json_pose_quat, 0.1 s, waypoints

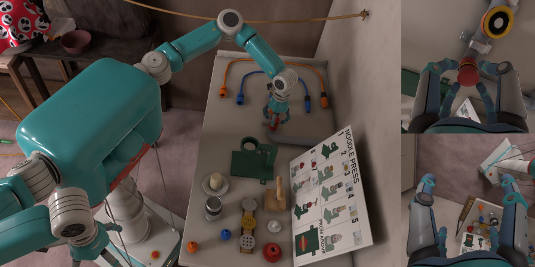R 327 -329 376, 0 0 -100, 0 100 0, 126, tips 0 -73 123, 72 0 123, 0 72 123, -72 0 123. L 448 514 93, 1 0 -100, -10 99 0, 48, tips 0 31 123, 31 0 123, 0 -30 123, -30 0 123. Base. Camera 659 -439 1147, -32 54 -78, 85 52 1
{"right": {"position": [0.327, -0.329, 0.376], "rotation": [0.001, 0.000, -1.000, 0.001], "gripper": 0.126, "thumb": [0.000, -0.073, 0.123], "index": [0.072, 0.000, 0.123], "middle": [0.000, 0.072, 0.123], "ring": [-0.072, 0.000, 0.123]}, "left": {"position": [0.448, 0.514, 0.093], "rotation": [0.003, -0.050, 0.999, -0.001], "gripper": 0.048, "thumb": [0.000, 0.031, 0.123], "index": [0.031, 0.000, 0.123], "middle": [0.000, -0.030, 0.123], "ring": [-0.030, 0.000, 0.123]}, "base": [0.000, 0.000, 0.000]}

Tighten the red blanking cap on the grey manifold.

{"right": {"position": [0.327, -0.329, 0.375], "rotation": [0.000, 0.000, -1.000, 0.000]}, "left": {"position": [0.449, 0.514, 0.095], "rotation": [0.004, -0.055, 0.998, -0.002]}, "base": [-0.001, 0.000, 0.001]}
